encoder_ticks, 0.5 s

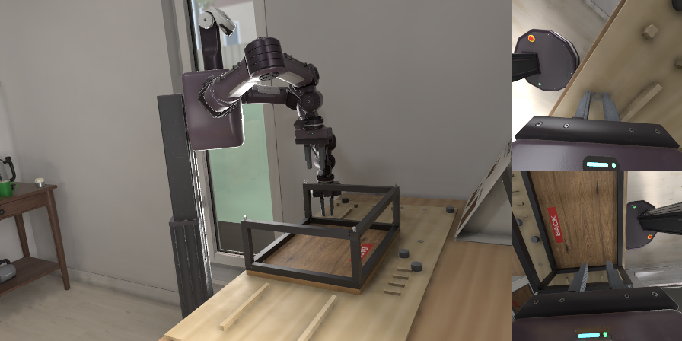R joints 126 58 -122 131 -77 13 101, 367 -226 273, 0 0 -100, -85 52 0, 34. L joints 84 9 -125 84 -54 -2 74, 436 37 21, -1 0 -100, 100 -2 -1, 22. Torso joints 857. Base. Camera 182 -1595 564, -1 98 -21, 100 -1 -9
3481,2703,661,3542,1169,2197,3202,34,3005,2154,625,3001,1436,2025,2895,22,857,0,0,2048

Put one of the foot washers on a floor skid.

3481,2703,661,3541,1169,2197,3202,34,3003,2154,624,3001,1441,2021,2891,15,857,0,0,2048
